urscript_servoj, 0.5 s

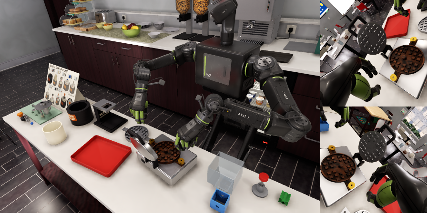R joints 65 46 -58 112 61 -74 29, 503 -141 1003, 0 1 -100, 87 50 1, 26, tips 16 27 123, 23 68 124, 6 69 124, -10 41 65, -22 39 59. L joints 64 46 -59 112 59 -76 30, 497 139 995, -1 1 -100, -87 49 2, 26, tips 16 -28 123, 23 -68 124, 6 -69 124, -10 -40 65, -22 -39 59. Torso joints 443. Base. Camera 991 568 1626, -54 -64 -54, -72 69 -8
servoj([1.1316, 0.8103, -1.0181, 1.9489, 1.0614, -1.2954, 0.4997]) # right
rq_move(185) # right
set_thumb([0.016, 0.027, 0.123]) # right
set_index([0.023, 0.068, 0.124]) # right
set_middle([0.006, 0.069, 0.124]) # right
set_ring([-0.010, 0.041, 0.065]) # right
set_little([-0.022, 0.039, 0.059]) # right
servoj([1.1203, 0.7970, -1.0244, 1.9605, 1.0381, -1.3283, 0.5188]) # left
rq_move(187) # left
set_thumb([0.016, -0.028, 0.123]) # left
set_index([0.023, -0.068, 0.124]) # left
set_middle([0.006, -0.069, 0.124]) # left
set_ring([-0.010, -0.040, 0.065]) # left
set_little([-0.022, -0.039, 0.059]) # left
set_torso([0.443])
set_base([0.000, 0.000, 0.0000])

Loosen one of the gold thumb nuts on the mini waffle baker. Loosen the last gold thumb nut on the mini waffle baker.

servoj([1.0821, 0.7046, -1.0763, 1.9311, 0.8705, -1.3220, 0.6903]) # right
rq_move(159) # right
set_thumb([0.015, 0.021, 0.124]) # right
set_index([0.023, 0.072, 0.125]) # right
set_middle([0.007, 0.073, 0.125]) # right
set_little([-0.021, 0.039, 0.059]) # right
servoj([1.0707, 0.6915, -1.0844, 1.9400, 0.8436, -1.3530, 0.7079]) # left
rq_move(161) # left
set_thumb([0.015, -0.022, 0.124]) # left
set_index([0.023, -0.072, 0.125]) # left
set_middle([0.007, -0.073, 0.125]) # left
set_ring([-0.010, -0.040, 0.066]) # left
set_little([-0.021, -0.039, 0.060]) # left
set_base([0.000, 0.000, -0.0001])
